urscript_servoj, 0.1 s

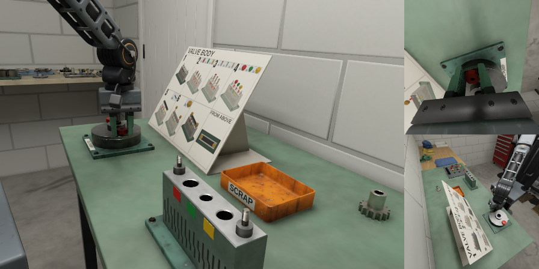R joints -23 21 111 0 48 -48, 448 163 65, 0 -1 -100, -94 33 0, 28. Torso joints 467. Camera 154 -492 297, 62 72 -33, 77 -64 4
servoj([-0.4017, 0.3669, 1.9332, -0.0087, 0.8433, -0.8295])
rq_move(179)
set_torso([0.467])

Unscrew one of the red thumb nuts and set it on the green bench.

servoj([-0.3994, 0.3806, 1.9123, -0.0059, 0.8554, -1.3671])
rq_move(205)
